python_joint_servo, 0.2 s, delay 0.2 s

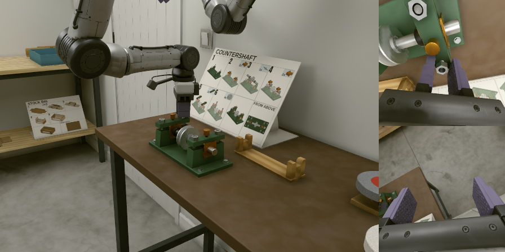R joints 35 1 8 94 48 -108 127, 593 -162 454, 25 72 -64, 94 -34 -1, 94. L joints 17 19 -84 105 19 -88 -34, 196 6 108, -1 0 -100, 89 -46 -1, 24. Torso joints 753. Base. Camera -651 594 437, 76 -55 -34, -58 -81 2
right.servo_j([0.615, 0.013, 0.134, 1.648, 0.834, -1.888, 2.224])
right.gripper.move(0.094)
left.servo_j([0.294, 0.329, -1.466, 1.827, 0.333, -1.537, -0.600])
left.gripper.move(0.024)
torso.move(0.753)
base.move(0.000, 0.000, 0.000)

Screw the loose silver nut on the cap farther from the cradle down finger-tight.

left.servo_j([0.052, 0.274, -1.180, 1.831, 0.155, -1.593, 0.071])
